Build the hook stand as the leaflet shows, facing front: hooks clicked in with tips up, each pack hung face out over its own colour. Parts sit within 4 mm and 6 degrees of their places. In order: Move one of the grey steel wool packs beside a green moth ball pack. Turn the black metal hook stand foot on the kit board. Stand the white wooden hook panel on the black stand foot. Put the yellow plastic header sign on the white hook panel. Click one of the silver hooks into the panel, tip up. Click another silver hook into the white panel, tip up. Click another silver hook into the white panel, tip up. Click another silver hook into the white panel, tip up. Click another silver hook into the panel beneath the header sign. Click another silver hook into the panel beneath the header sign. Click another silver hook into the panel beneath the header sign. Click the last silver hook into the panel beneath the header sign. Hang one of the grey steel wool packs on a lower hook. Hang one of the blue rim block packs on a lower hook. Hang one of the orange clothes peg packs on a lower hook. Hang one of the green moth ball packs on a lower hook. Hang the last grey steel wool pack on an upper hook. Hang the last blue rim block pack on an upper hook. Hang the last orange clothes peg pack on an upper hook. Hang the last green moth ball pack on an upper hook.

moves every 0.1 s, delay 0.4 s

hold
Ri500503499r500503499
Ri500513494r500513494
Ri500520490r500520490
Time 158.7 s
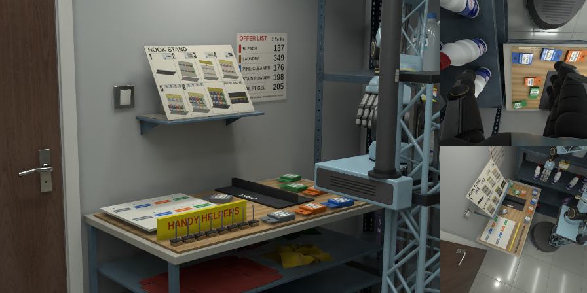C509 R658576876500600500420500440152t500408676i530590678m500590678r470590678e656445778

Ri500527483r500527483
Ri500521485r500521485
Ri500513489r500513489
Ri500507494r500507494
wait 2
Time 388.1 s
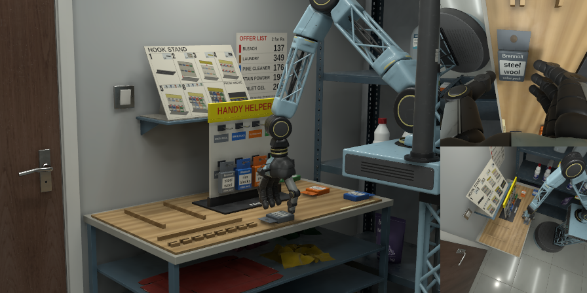C509 R556640800506600504440501580074t500450676i530548678m500548678r470548678e593462792

R500507499500500501500
R500514498t500502500i500498500m500498500r500498500
R500518498499500501500t500505500i500495500m500495500r500495500
R500516499
R501510500t500505500i500495500m500495500r500495500
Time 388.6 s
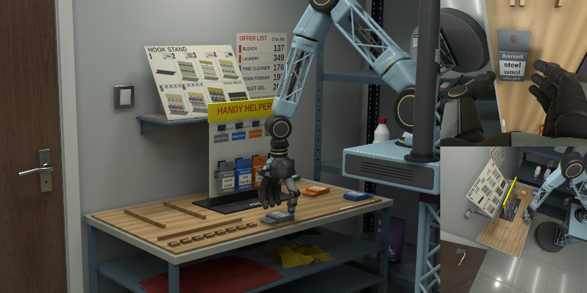C509 R556640800506600504440500580074t500450676i530548678m500548678r470548678e593462792

Rt500505500i500495500m500495500r500495500
Rt500505500i500495500m500495500r500495500
Rt500501500i500499500m500499500r500499500
Rt500504499i500499500m500499500r500499500
Rt500505499
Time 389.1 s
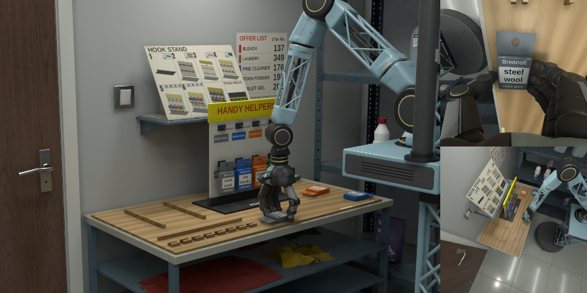C509 R556647800505600503440501580065t500454676i530543678m500543678r470543678e588467793

Rt500506499i500498500m500498499r500498500
R500493500500500501500t500505499m500497499
R499482500500501501500r500497499
R496477501499505506500i500497499
R493483503497513512500
R489492504495519518500
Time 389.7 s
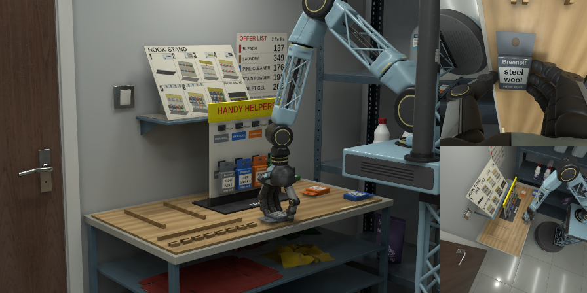C509 R556647800505600503440500580062t500456676i530541678m500541679r470541678e588467793

R486495505495522521500
R484495506495522522500
R481494506496522522500
R479493508497522522500e493501496
R478491508498521523500e489503495
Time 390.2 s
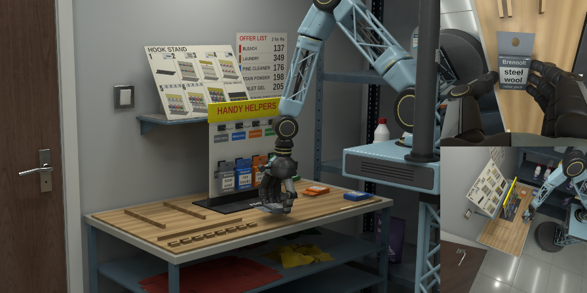C509 R553640800494600501450496586060t500457676i530540678m500540678r470540678e596461793

R478488509499520522500e489505498
R479485511500520522500e490506500
R478482511502520521500e490507500
R479481510503519520500e489508500
R479478511504518520500e488508499
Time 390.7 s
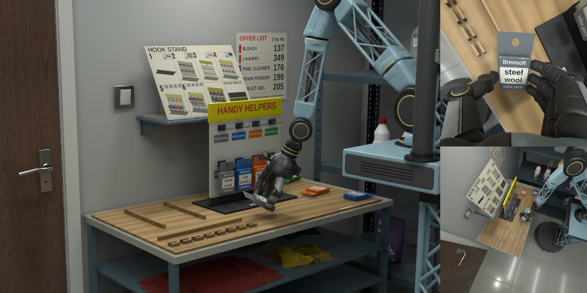C509 R542636804456589505492490599059t500458676i530540678m500540678r470540678e596460793

R481476511505517520500
R482474511506516519500
R484472511507516518500
R486471511508515518500
R488471511509515518500
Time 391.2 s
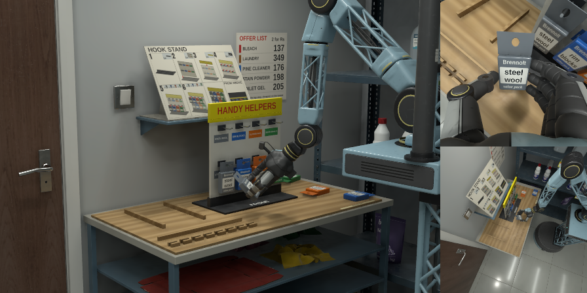C509 R531626810433569526528491596059t500458676i530540678m500540678r470540678e592463792

R490472510509515517500
R491473509509515516500
R492474508510514516500
R493476508510514515500
R495478508509512513500
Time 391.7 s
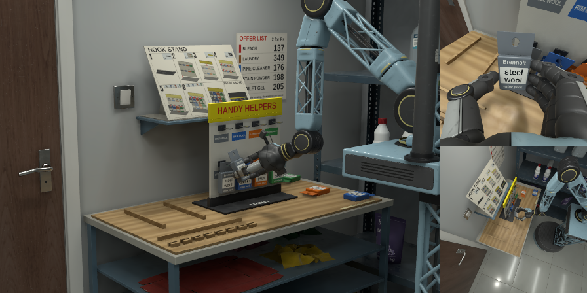C509 R524613816426546549552493585059t500458676i530540678m500540678r470540678e586467791

R495479507508510511500e485511496
R497484505505507508500
R497491503
R499497501501501502500
hold
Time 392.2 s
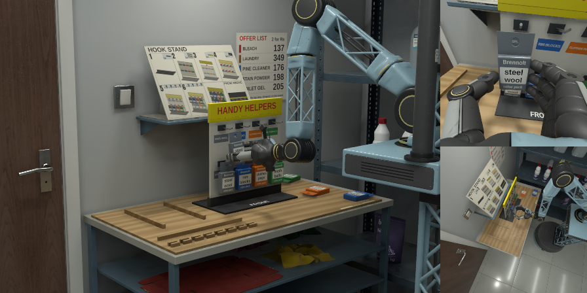C509 R521599822433518572573497569059t500458676i530540678m500540678r470540678e578473791

hold
hold
R500500500
R497500504
R491500510
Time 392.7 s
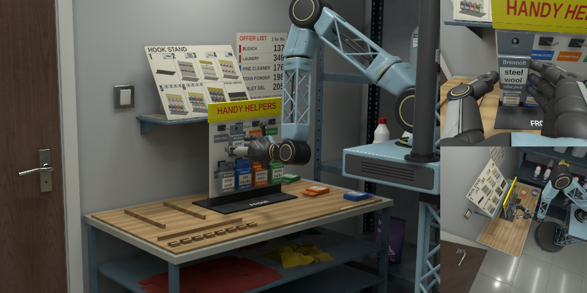C509 R520593824438508578578500563059t500458676i530540678m500540678r470540678e576475790

R488501515501499501500
R488503515
R490504513
R490503512
R491503512
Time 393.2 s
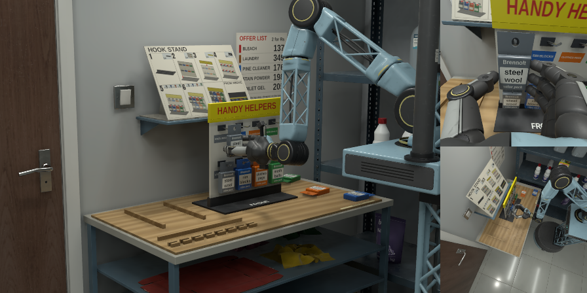C509 R517594826437507578578500563059t500458676i530540678m500540678r470540678e576475790

R491502512
R493502509
R496500505
hold
hold
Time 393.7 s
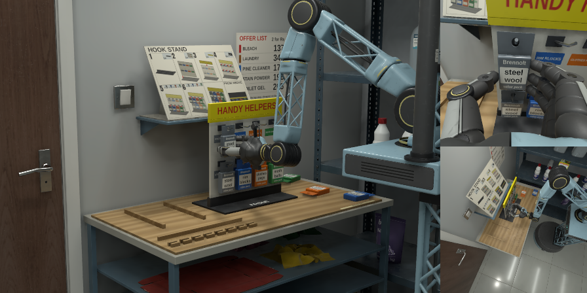C509 R512595833437506577577500563059t500458676i530540678m500540678r470540678e576478792

hold
R501501500
R501502500t500503500i500499500
Rt500501500m500499500r500499500
R500501499t500499500i500501500m500501500r500501500
hold
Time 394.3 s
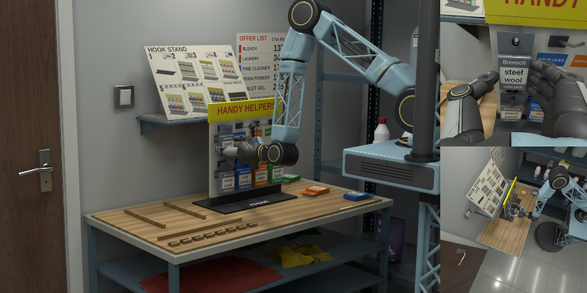C509 R510596835437506577577500563059t500458676i530540678m500540678r470540678e576478793

Rt500499500i500501500m500502500r500502500
Rt500499500i500501500
Rt500496500i500504500m500503500r500503500
Rt500495500i500505500m500504500r500504500
Rt500496500i500503500
Rt500498500
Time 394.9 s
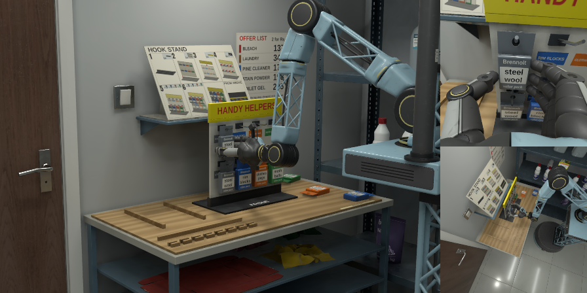C509 R511596834437506577577500563062t500456676i530541678m500541678r470541678e576479793

Ri500501500
Rm500501500
R501500500
R503500496
R507500491
R514500482
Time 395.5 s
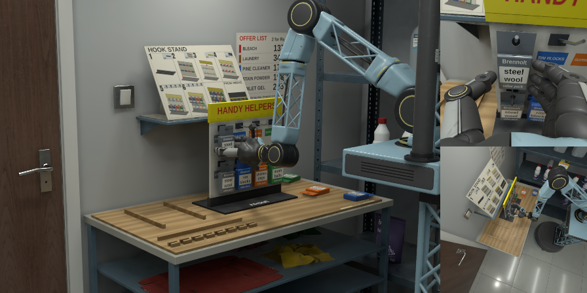C509 R511596834437506577577500563070t500452676i530545678m500545678r470545678e576479793

R520500477499500499500t500498500i500502500m500502500r500502500
R522501484494501497500r500503500
R521502497487501494500t500498500m500502500
R523504507482503492500
R528506510479504492500
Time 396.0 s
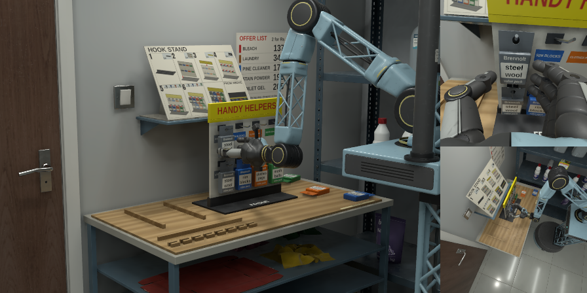C509 R515596830437506577577500563070t500452676i530546678m500546678r470545678e575478793

R533509512478506492500
R539511515477508493500
R544512517477510493500
R546513518477512493500e539471491
R549515519477514494500e536476492
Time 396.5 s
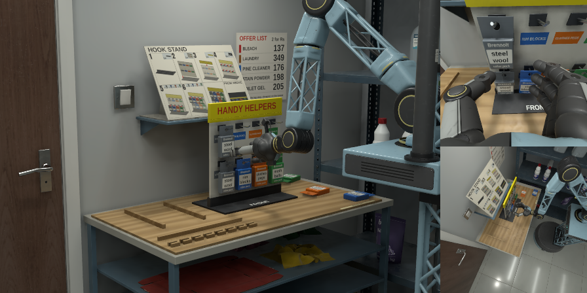C509 R527599829442532575580508559074t500450676i530547678m500548678r470548678e587466792

R552517521477516495500e534481496
R555518523477517496500e532486499
R556517524477518496500e527489501
R557519524477519497500e522493502
R556518524477520498500
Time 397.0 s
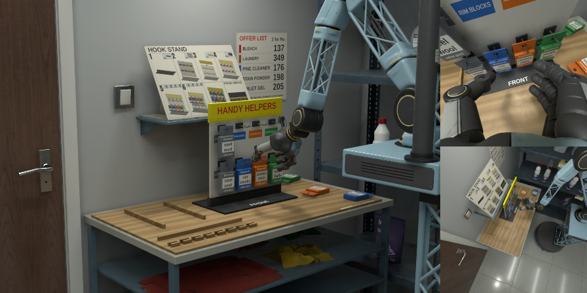C509 R550607838461565566591518536074t500450676i530547678m500548678r470548678e607452789

R556520524478520499500
R553518523479520499500
R550518522480519499500
R546516521481518500500
R548517521481518500500
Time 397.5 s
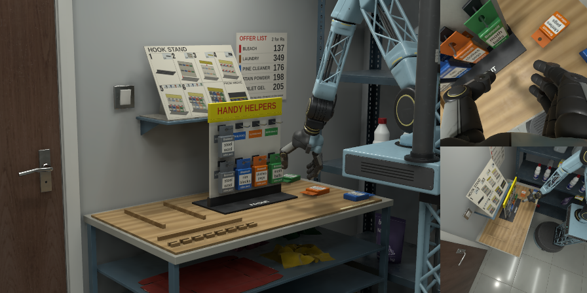C509 R578617849482588545598522497074t500450676i530547678m500548678r470548678e621448791

R550518521480519500500
R552519522480520500500e484533530
R554520522481521500500e497536537
R557521523486522499500e505535536
R554522522492521498500e507532531
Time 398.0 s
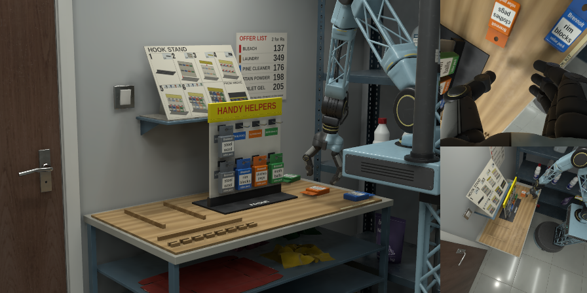C509 R604626859491598517590515459074t500450676i530547678m500548678r470548678e614453795

R545520517497519498500e508525524
R535516513499515498500e506519517
R520509508500509498500e503511509
R508503503
hold
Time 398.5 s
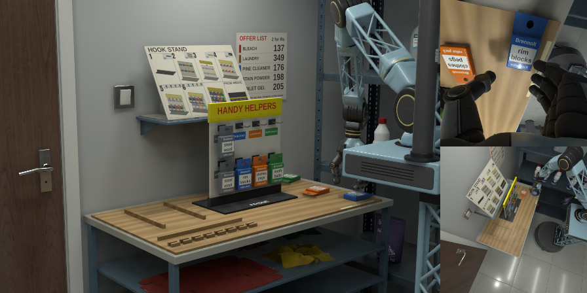C509 R630636870493600495569501427074t500450676i530547678m500548678r470548678e612470811

hold
hold
hold
R499500499
R499500499
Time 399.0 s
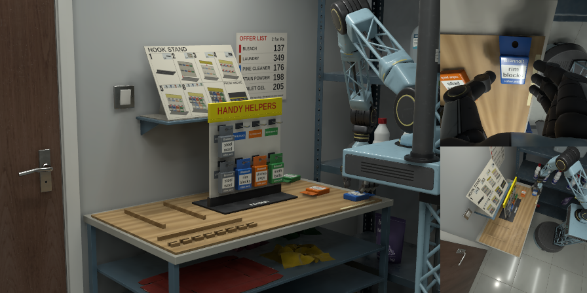C509 R637640872494600496560500420074t500450676i530547678m500548678r470548678e614475816

hold
hold
hold
R497506497
R495513495t500502500i500498500m500498500r500498500
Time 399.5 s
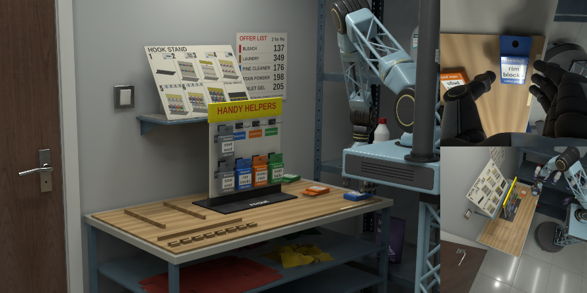C509 R637640872494600496560500420074t500450676i530547678m500548678r470548678e614475815

R495518495t500505500i500495500m500495500r500495500
R497518498
R499511499t500505500i500495500m500495500r500495500
Rt500505500i500495500m500495500r500495500
Rt500501500i500495500m500495500
R500500500i500500501m500500501r500500501
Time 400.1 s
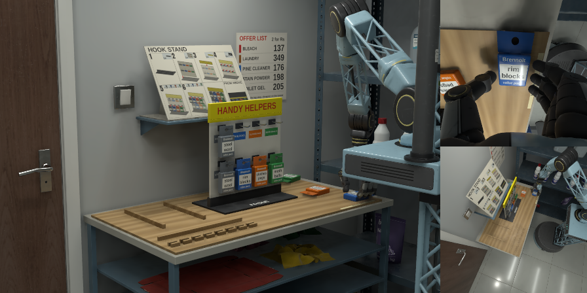C509 R635645871495600496560500420069t500453676i530545678m500545678r470545678e613477817

Rt500504499i500499500m500499500r500500501
Rt500505499
Rt500505499r500498499
Rt500505500
hold
R501500500i500498500m500498500r500498500
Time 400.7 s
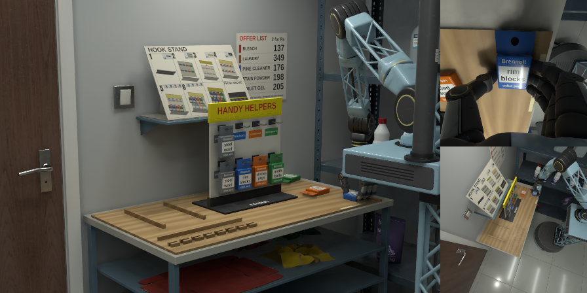C509 R635647870495600496560500420064t500455676i530541678m500542678r470542678e614479818

hold
hold
hold
R500487500501500499500
R498477500503498497500
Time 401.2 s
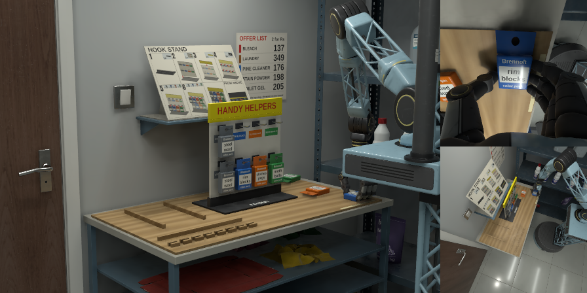C509 R635647870495600496560500420062t500456676i530542678m500542678r470542678e614479818

R490477497508493492500
R480488493512488488500
R469495489515483486500
R464496487517480485500
R457495483519477486500
R450494482520476488500
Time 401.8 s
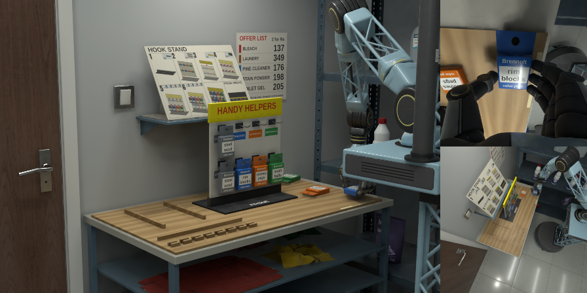C509 R635640870499600500563501422062t500456676i530542678m500542678r470542678e610474813

R446491479520475490500
R443488478520475492500e480490474
R442484477519475495500e481492475
R442482478519476497500
R445479479518477499500
